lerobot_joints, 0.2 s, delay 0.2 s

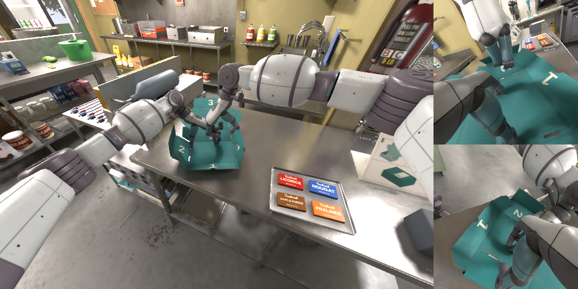R joints 116 28 -96 85 101 -73 -37, 752 -35 115, 2 -38 -93, -4 93 -38, 31, tips 24 19 134, 25 85 135, 9 55 88. L joints 88 29 -62 70 100 -76 -48, 795 65 23, -19 -7 -98, -14 99 -4, 111, tips 21 8 153, 29 -118 156, 6 -128 153. Torso joints 472. Base. Head 0 42. Camera 202 0 550, 74 0 -67, 0 -100 0
{"right_j1.pos": 115.8, "right_j2.pos": 28.0, "right_j3.pos": -95.7, "right_j4.pos": 84.6, "right_j5.pos": 101.0, "right_j6.pos": -73.4, "right_j7.pos": -37.5, "right_grip.pos": 26, "right_thumb_x.pos": 23.7, "right_thumb_y.pos": 19.0, "right_thumb_z.pos": 134.4, "right_index_x.pos": 25.3, "right_index_y.pos": 85.3, "right_index_z.pos": 135.2, "right_middle_x.pos": 8.8, "right_middle_y.pos": 55.0, "right_middle_z.pos": 88.5, "left_j1.pos": 87.6, "left_j2.pos": 29.0, "left_j3.pos": -61.9, "left_j4.pos": 69.6, "left_j5.pos": 100.1, "left_j6.pos": -76.4, "left_j7.pos": -47.7, "left_grip.pos": 93, "left_thumb_x.pos": 21.4, "left_thumb_y.pos": 8.3, "left_thumb_z.pos": 153.4, "left_index_x.pos": 29.4, "left_index_y.pos": -117.5, "left_index_z.pos": 156.0, "left_middle_x.pos": 6.4, "left_middle_y.pos": -128.1, "left_middle_z.pos": 153.5, "t1.pos": 471.8, "forward.pos": 0.0, "left.pos": 0.0, "turn_left.pos": 0.0, "pan.pos": 0.1, "tilt.pos": 42.0}

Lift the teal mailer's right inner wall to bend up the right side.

{"right_j1.pos": 115.8, "right_j2.pos": 27.9, "right_j3.pos": -95.6, "right_j4.pos": 84.3, "right_j5.pos": 101.1, "right_j6.pos": -73.5, "right_j7.pos": -37.7, "right_grip.pos": 32, "right_thumb_x.pos": 22.3, "right_thumb_y.pos": 15.0, "right_thumb_z.pos": 140.7, "right_index_x.pos": 24.7, "right_index_y.pos": 89.9, "right_index_z.pos": 135.2, "right_middle_x.pos": 8.8, "right_middle_y.pos": 54.5, "right_middle_z.pos": 92.3, "left_j1.pos": 87.5, "left_j2.pos": 28.6, "left_j3.pos": -62.4, "left_j4.pos": 68.9, "left_j5.pos": 99.8, "left_j6.pos": -76.6, "left_j7.pos": -47.8, "left_grip.pos": 73, "left_thumb_x.pos": 21.4, "left_thumb_y.pos": -5.7, "left_thumb_z.pos": 156.4, "left_index_x.pos": 29.4, "left_index_y.pos": -114.6, "left_index_z.pos": 156.8, "left_middle_x.pos": 5.4, "left_middle_y.pos": -118.1, "left_middle_z.pos": 154.4, "t1.pos": 471.3, "forward.pos": 0.0, "left.pos": 0.0, "turn_left.pos": 0.0, "pan.pos": 0.1, "tilt.pos": 42.0}
